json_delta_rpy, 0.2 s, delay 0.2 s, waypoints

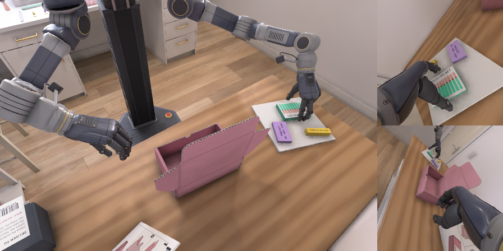R 572 -219 153, 22 12 -97, 27 95 18, 26, tips 15 26 124, 22 67 125, 5 67 125, -13 68 121, -28 70 109. L 602 451 36, 1 0 -100, -95 31 -1, 96, tips 15 10 124, 23 -103 125, 6 -104 126, -10 -40 66, -21 -39 59. Base. Camera 930 -204 639, -55 31 -77, 46 89 2

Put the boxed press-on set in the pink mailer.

{"right": {"position": {"x": -0.3, "y": -0.5, "z": 0.0}, "rotation": {"roll": 0.0, "pitch": 0.0, "yaw": -0.1}, "thumb": {"thumb_x": 0.0, "thumb_y": 0.1, "thumb_z": 0.0}, "middle": {"middle_x": 0.0, "middle_y": -0.7, "middle_z": 0.0}, "ring": {"ring_x": 0.0, "ring_y": 0.2, "ring_z": 0.2}, "little": {"little_x": 0.0, "little_y": 0.2, "little_z": 0.0}}, "left": {"position": {"x": 0.0, "y": 0.6, "z": -14.8}, "rotation": {"roll": 0.0, "pitch": 0.2, "yaw": -0.6}, "thumb": {"thumb_x": -0.1, "thumb_y": -3.0, "thumb_z": 0.6}, "index": {"index_x": 0.0, "index_y": 2.8, "index_z": 0.9}, "middle": {"middle_x": 0.0, "middle_y": 2.6, "middle_z": -0.1}, "ring": {"ring_x": -0.1, "ring_y": -0.1, "ring_z": 0.0}, "little": {"little_x": 0.3, "little_y": 0.0, "little_z": 0.0}}, "base": {"forward": -0.1, "left": -0.4, "turn_left": 0.0}}
